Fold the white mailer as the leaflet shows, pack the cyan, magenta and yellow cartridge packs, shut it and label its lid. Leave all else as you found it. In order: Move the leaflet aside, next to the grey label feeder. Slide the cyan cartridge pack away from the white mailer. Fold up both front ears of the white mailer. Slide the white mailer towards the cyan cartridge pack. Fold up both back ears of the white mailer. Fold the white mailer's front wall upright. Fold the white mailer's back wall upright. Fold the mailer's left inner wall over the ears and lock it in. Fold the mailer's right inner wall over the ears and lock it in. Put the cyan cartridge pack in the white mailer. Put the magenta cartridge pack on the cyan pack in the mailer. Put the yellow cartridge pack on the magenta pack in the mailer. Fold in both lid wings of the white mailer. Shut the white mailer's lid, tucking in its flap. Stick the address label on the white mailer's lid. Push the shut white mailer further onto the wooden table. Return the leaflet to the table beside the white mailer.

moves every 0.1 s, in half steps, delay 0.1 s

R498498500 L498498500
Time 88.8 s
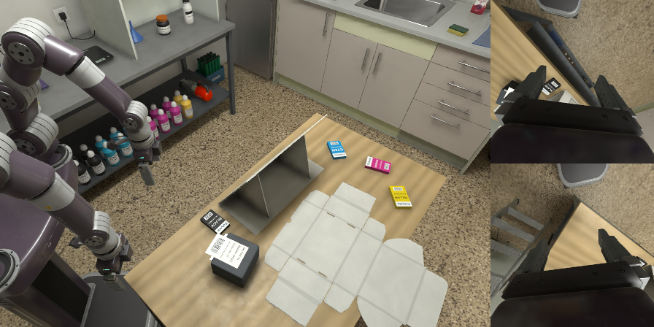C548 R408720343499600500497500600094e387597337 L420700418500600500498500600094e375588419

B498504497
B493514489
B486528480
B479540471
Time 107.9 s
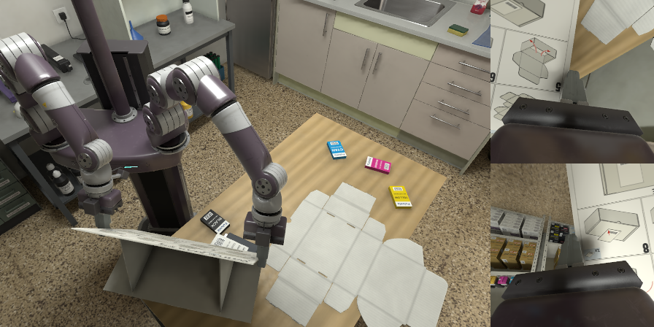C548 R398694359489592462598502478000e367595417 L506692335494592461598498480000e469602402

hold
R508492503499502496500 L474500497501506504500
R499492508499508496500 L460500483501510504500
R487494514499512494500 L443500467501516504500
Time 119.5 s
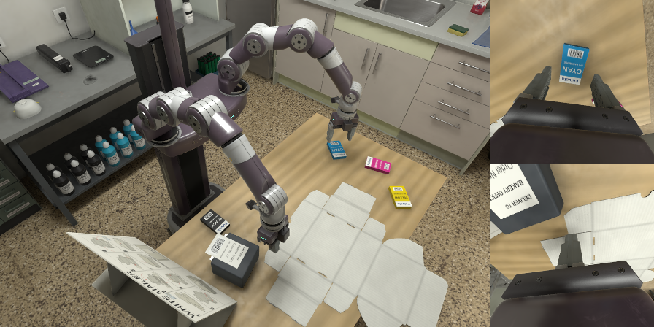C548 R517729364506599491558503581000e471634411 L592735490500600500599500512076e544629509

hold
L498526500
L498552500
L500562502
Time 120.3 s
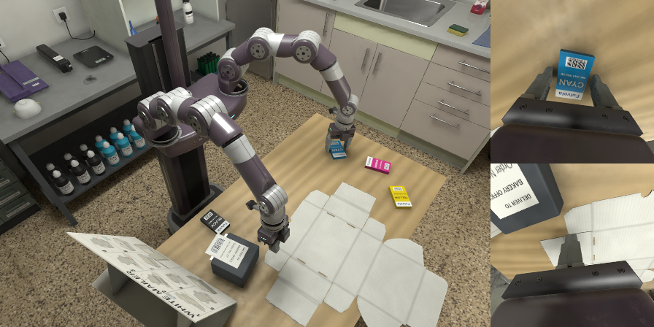C548 R517729364506599491558503581000e471634411 L592749490499600500599501512068e548638507

L498504502500500500496
hold
L498498500500500500496
hold
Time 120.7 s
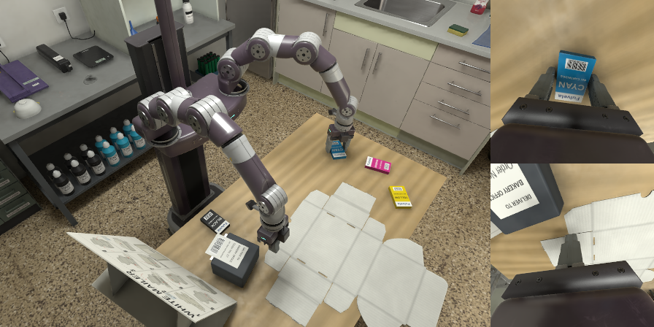C548 R517729364506599491558503581000e471634411 L592750490500600500599500512060e549640507

L498498502500500498496
L498498502
L498498500500500500496
hold
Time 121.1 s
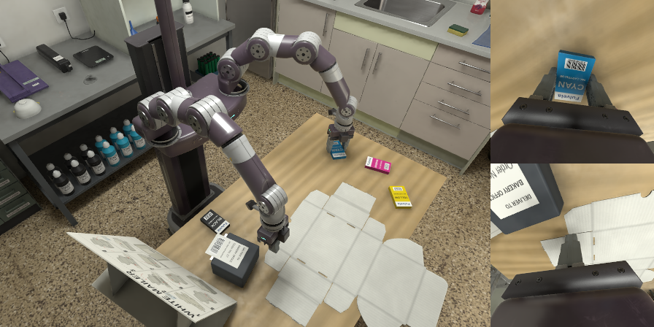C548 R517729364506599491558503581000e471634411 L592750490500600500599500512055e548640507

hold
L498490502
L497480504500500500496
L495480517500498500500
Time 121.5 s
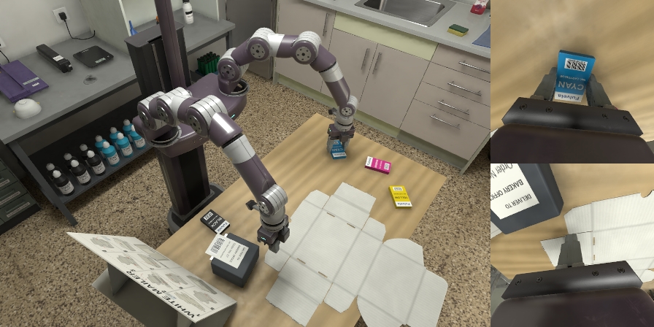C548 R517729364506599491558503581000e471635411 L592749490500600500599500512055e548639507

L490484533500496500500
L487490550500492500500
L486496565500490500500
L483500572500488500500
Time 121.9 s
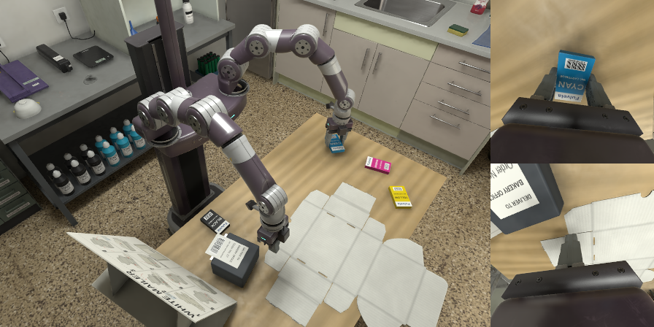C548 R516729364506599491558503581000e471634411 L590747498500600500599500516054e547635511

L483500574500488500500
L483498572502488500500
L483498572502488500500
L484498568502488500500
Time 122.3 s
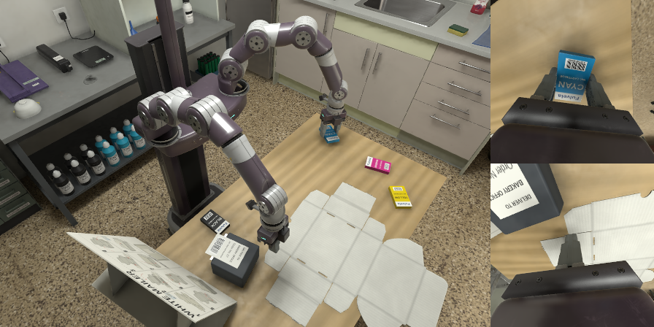C548 R517729364506599491558503581000e471635411 L587747513500600500597500525054e547632520

L485502562500490500500
L491512539500494500500
L495518515502498500521
R498498500 L498514502
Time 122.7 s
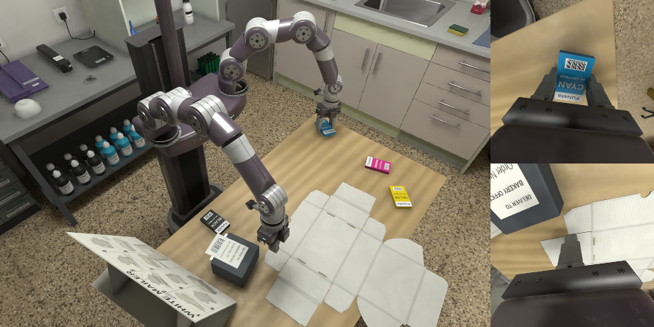C548 R516729364506599491558503581000e471635411 L585749524500600499595500531054e547631527

hold
L498498500
hold
hold
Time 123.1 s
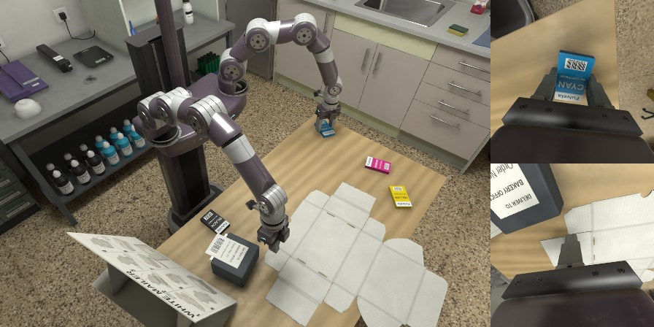C548 R517729364506599491558503581000e471635411 L585750524500600500595500531057e548633527

hold
hold
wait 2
L498468500
L497444493498498500492
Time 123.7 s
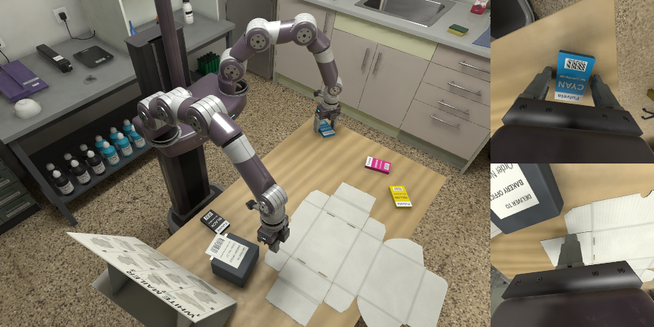C548 R517729364506599491558503581000e471635411 L585750524500600500595500531075e548633527

L491448462496492497500
L481468423495484495482
L480484395495478495500
L479490382493476495488
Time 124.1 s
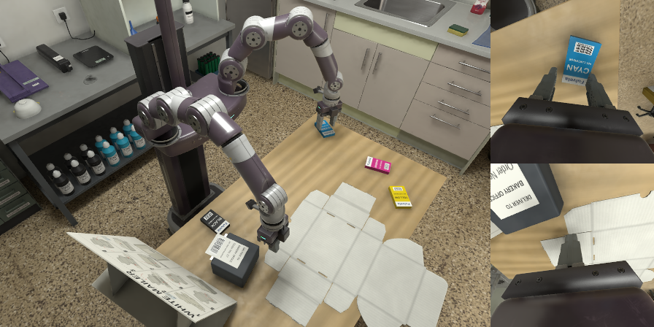C548 R516728364506599491558503581000e471635411 L584741516502600498593499536056e542625523

L477492378491476492500
L477492378491474492489
L477492378491474494500
R496500499 L477492378491476494489
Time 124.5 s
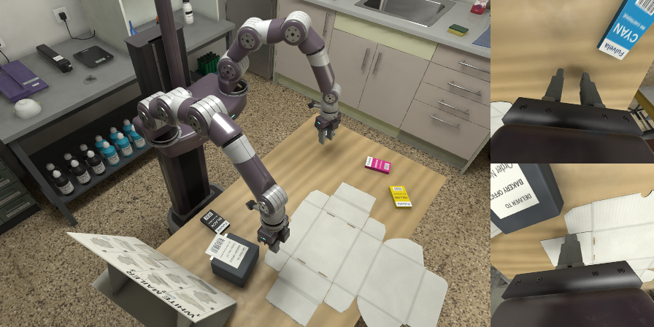C548 R517729364506599491558503581000e471634411 L580739491508600495585496553033e537624509

R492512488 L477492378491476492500
R486524477 L477492378491474492488
R483530472 L477492378489474492500
R482530474 L479492378489476492490
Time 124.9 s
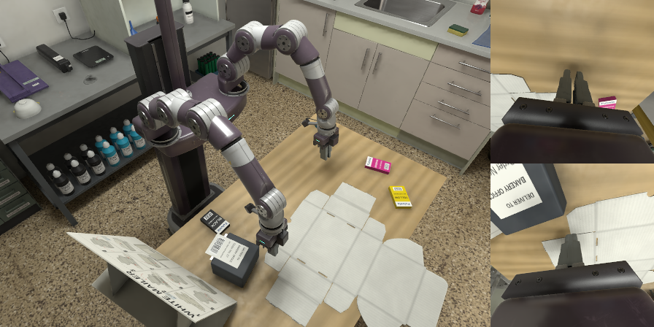C548 R515731362506599491558503581000e471637409 L575738465514599492573495568010e532626496

R485534481 L479498389491476494500
R488536486 L483506403493478495500
R493540493 L489526437495486495500
R498538500 L495542469
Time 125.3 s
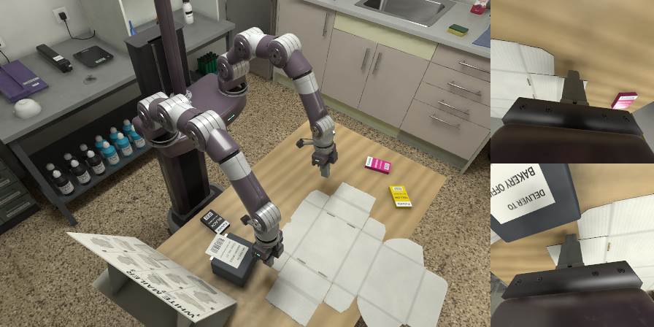C548 R512739357506599492558503581000e470643405 L571738441521597490560496580000e526631484

R500522502 L499532492
L498512500
hold
hold
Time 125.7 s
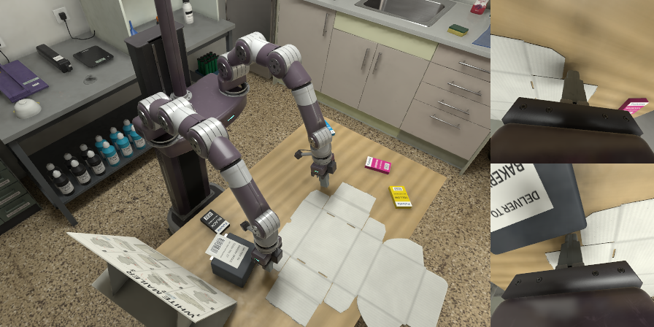C548 R512745356506599492558503581000e471647404 L571744437522597489558496581000e527636480

R500498502 L500498502
hold
L502500502
L504500503
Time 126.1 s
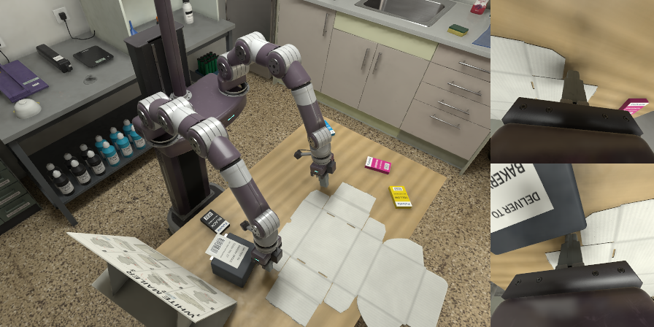C548 R512744356506599492558503581000e471647404 L570744437522597489558496581000e527636480

L502498502
hold
hold
hold
R500512502 L498514498
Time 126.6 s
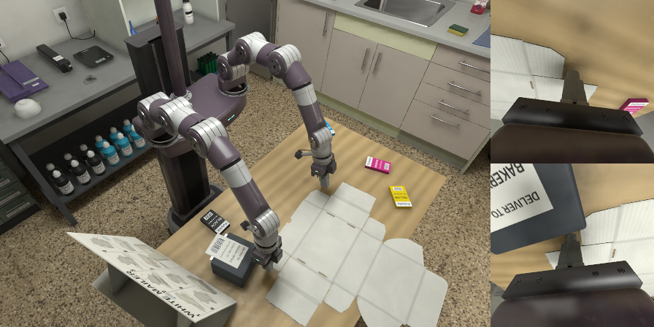C548 R512744356506599491558503581000e471647404 L571744437522597489558496581000e527636480

R501524504 L499528494
R501526504 L499528494
R500518502 L500518498
R498514502 L498514502
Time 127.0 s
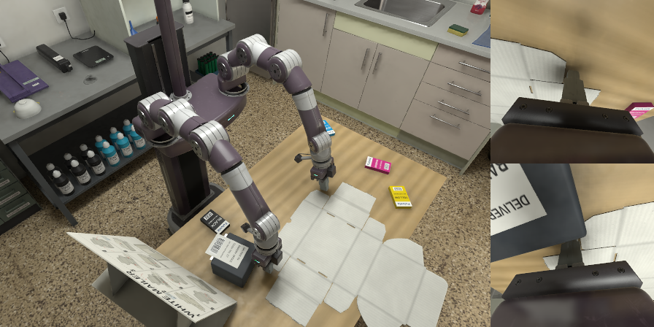C548 R513749356506599492558503581000e472650404 L571749436522597489558496581000e528640479

R497512504 L497512504
hold
hold
R499508504 L498506500
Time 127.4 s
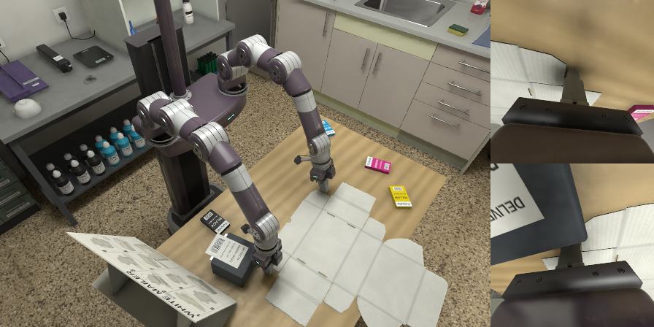C548 R513749356507599491558503581000e472651403 L571750436522597488558496581000e528642478

R501504506 L496502497
R504502511 L491500492
R507502518 L488500488
hold
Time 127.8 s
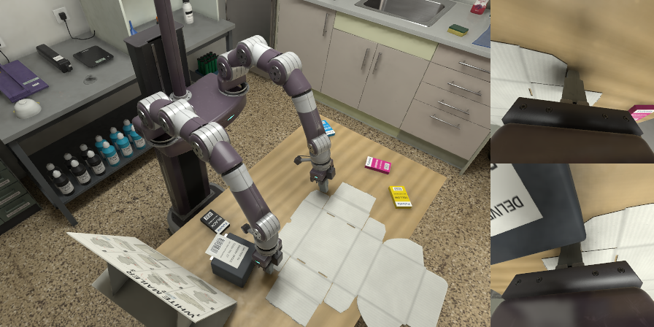C548 R513749357506599491558504581000e472651404 L570750435522597489558496581000e528642478

R503502509
hold
hold
R501496506 L496496497
R501490506 L494488497
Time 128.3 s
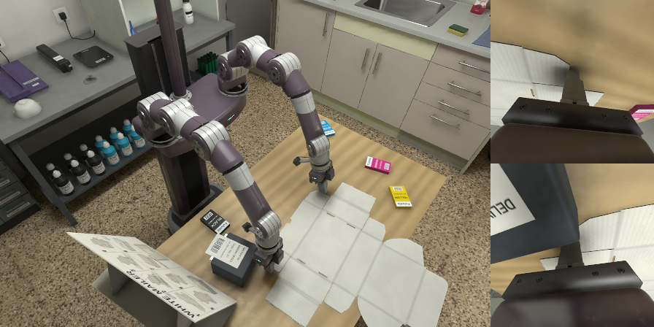C548 R513749358506599491558504581000e473650404 L570750435522597490558495581000e527642477

R503476509 L493474495
R504464511 L491462492
R507458516 L490456488
R509460518 L488458488
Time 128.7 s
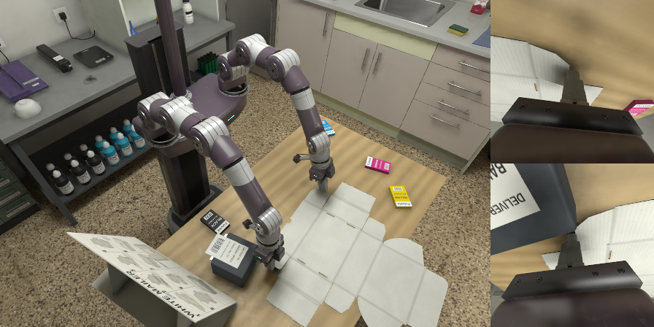C548 R514744358506599490558504581000e472647405 L569745434522597490558495581000e526639478

R505472515 L492472490
R503490507 L496490497498500502500
R493514495 L506512509
R486532485 L513532519
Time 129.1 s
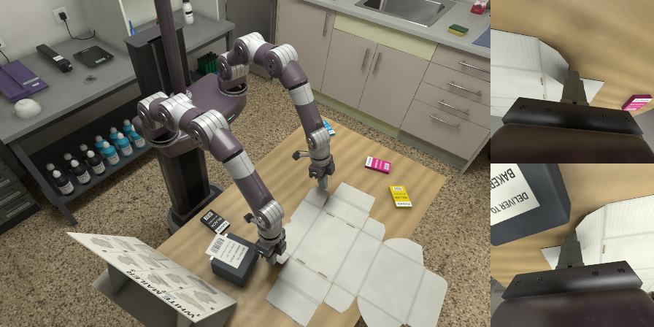C548 R515740360506599491558504581000e472643407 L568741433522597489559496581000e524635479

R486540485 L511540516
R492538490 L508536512
R494522497 L503522509
hold
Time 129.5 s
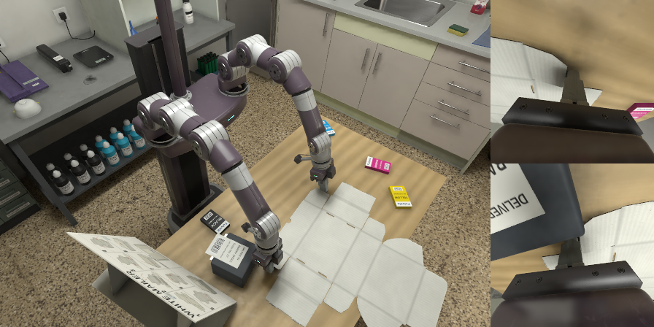C548 R513749357506599492558503581000e472649404 L570749435521597489559496581000e527640479

hold
hold
hold
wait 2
R502496502 L498498502
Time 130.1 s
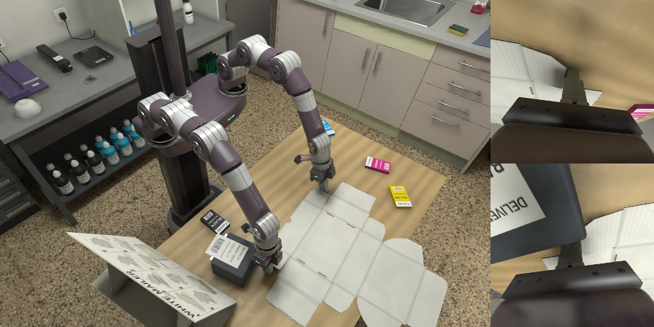C548 R513749357506599491558503581000e472650404 L570749435522597489559497581000e528641478

hold
R500498502
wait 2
R503498509 L494500497
R508494514 L489500492
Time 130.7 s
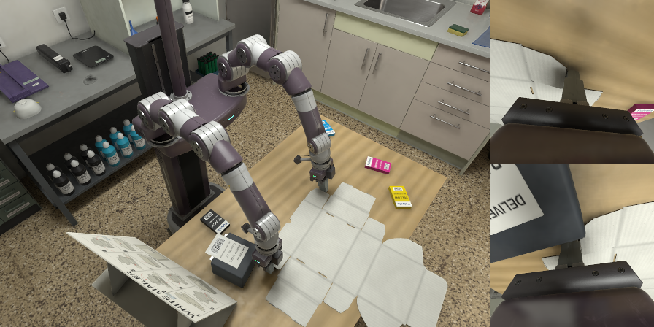C548 R513749357506599491558503581000e472650404 L570749435522597489559497581000e528641478

R510484512 L490488490
R508474512 L490474490
R511462520 L485460483
R517456529 L480454476
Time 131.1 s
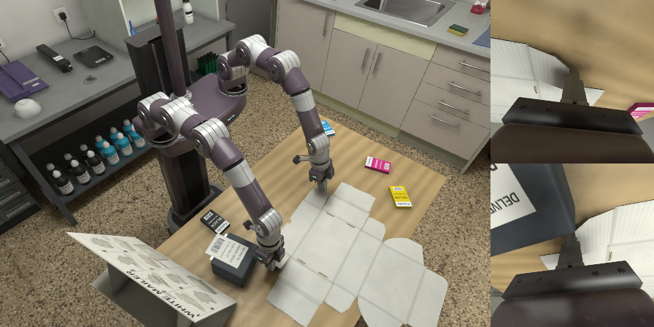C548 R514746358506599491558504581000e472648405 L569747434522597489558496581000e526639478

R527456541 L472454464
R534464549 L463460455
R539476556 L459474448
R540488558 L459486444
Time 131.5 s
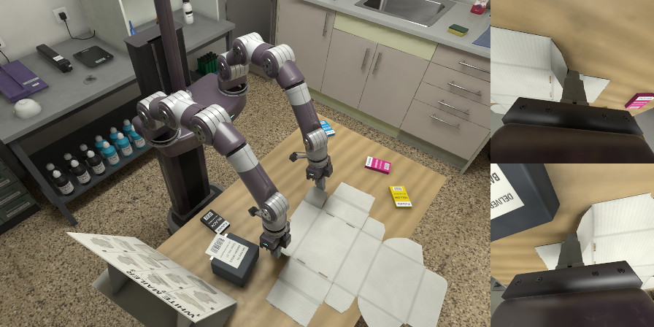C548 R519737365506599491558504581000e474641410 L564737427522597489558496581000e521634476

R537498555 L461498446
R533512553 L462512450
R530526546 L467526457
R525536539 L472536464
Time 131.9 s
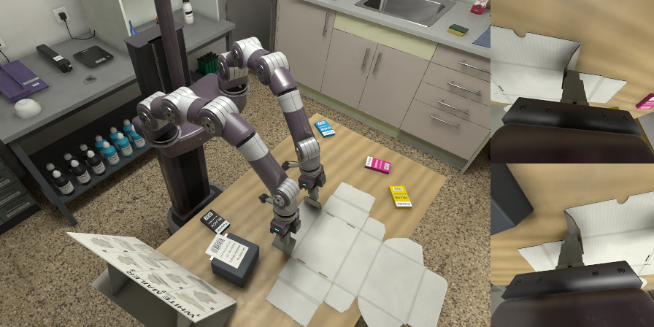C548 R527737376506599491558504581000e479639417 L556737415522597489558496581000e516638471

R517540528 L478542474
R513538521 L487540483
R506524511 L493524493
hold
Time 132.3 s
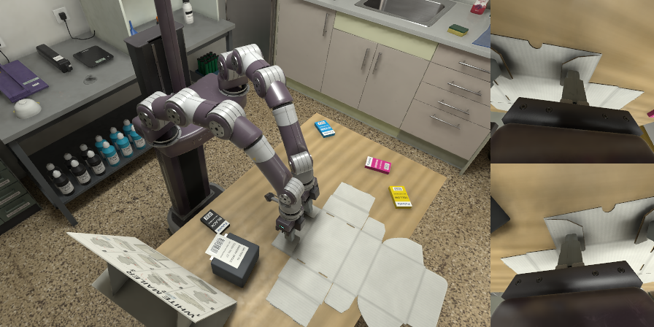C548 R532745382506599491558504581000e483645419 L551746409522597489558496581000e515647466

hold
R498498502
hold
hold
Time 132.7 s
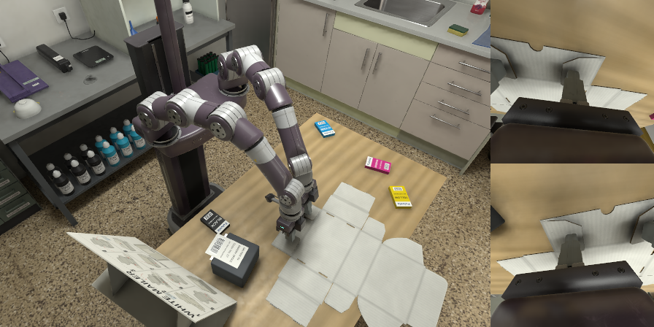C548 R532746383506599491558503581000e483646419 L551747409522597489559496581000e515647465

hold
R498498502
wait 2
R494464497 L503468507
R493430493 L504440511
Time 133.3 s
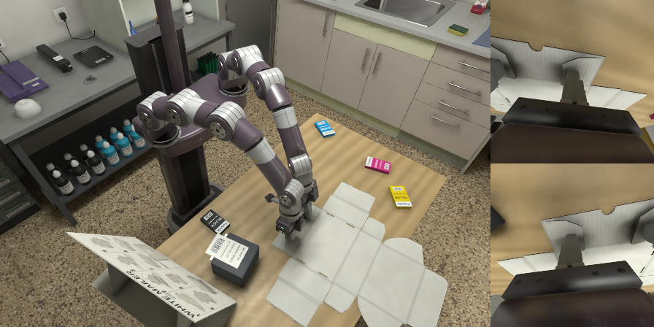C548 R532746383506599491558503581000e483646419 L551747409522597489559496581000e515647466

R491412492 L505426515
R491420494 L507430518500498502518
R495448495 L514446525499500508500
L521468532499500514540
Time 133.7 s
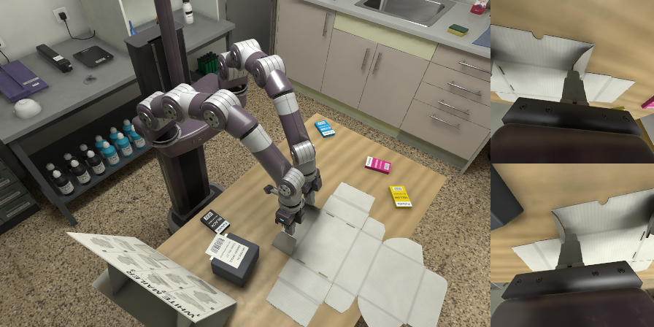C548 R530731381507599491558503581000e479635420 L553734411521597488558497581000e514637470

L527486541500500520526
L527496543500500522500
L517498529499500514500
hold
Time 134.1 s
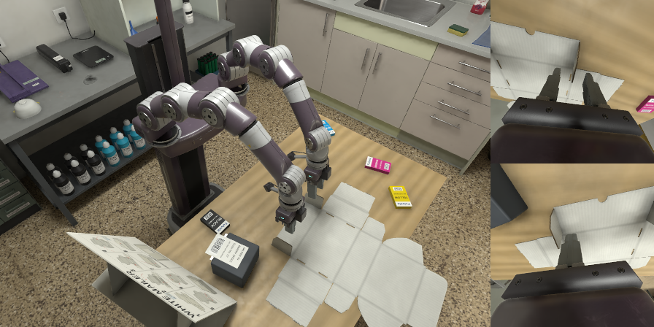C548 R530729380506599491558503581000e479635420 L558730419509599488558505581044e520633475

hold
hold
L496538497502500498492
L495574495502500498470
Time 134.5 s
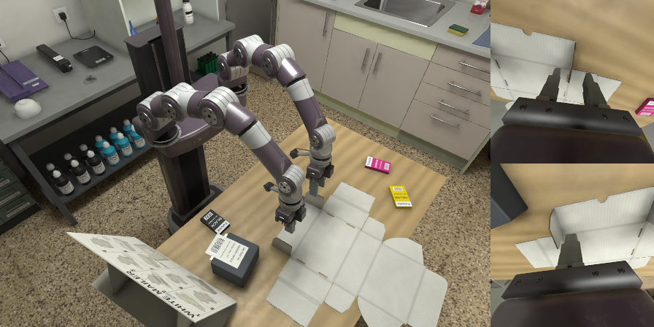C548 R530729381506599491558503581000e479634420 L559729420507599488558506581044e522633476

L495582495502500498500
L496564497
L496536499
hold
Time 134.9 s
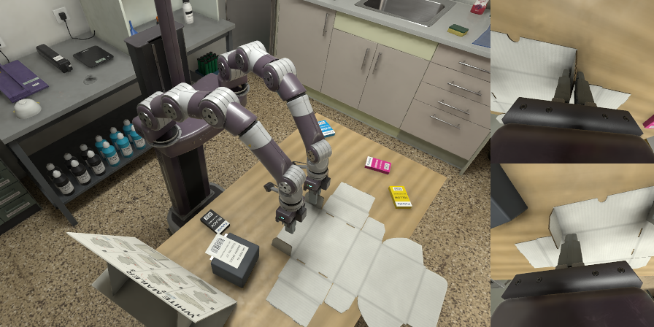C548 R530729380506599491558503581000e479635420 L558745419507599490558504581014e523644471

hold
L500498502500500500486
hold
hold
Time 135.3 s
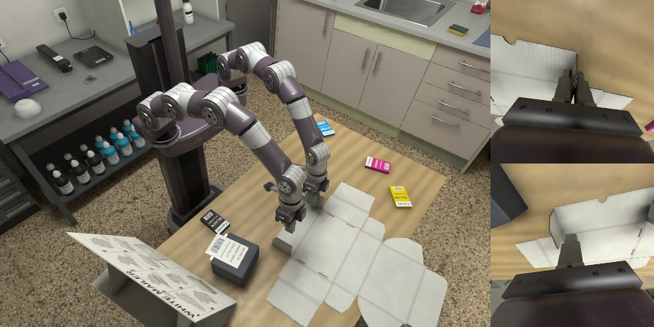C548 R530729381506599491558503581000e479634420 L558746419507599490558504581012e523645471

hold
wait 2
R498486500
R496476497 L499498504
R494478489496502497500 L504496511
